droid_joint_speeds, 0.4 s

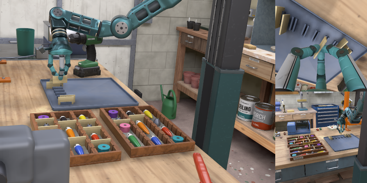R joints 4 45 57 42 -110 86, 592 37 81, -1 1 -100, 21 -98 -1, 0, tips 0 -11 153, 6 3 151, -5 3 152. Torso joints 770. Base. Camera 538 1486 490, -18 -94 -30, -98 16 8

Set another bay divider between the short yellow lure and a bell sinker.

[-0.41, -0.53, 1.03, 0.10, 0.06, 0.88, 0.84, 0.000, 0.000, 0.000, 0.000, 0.000, 0.000, 0.000, 0.000, 0.000, 0.000, 0.000, 0.000, 0.000]
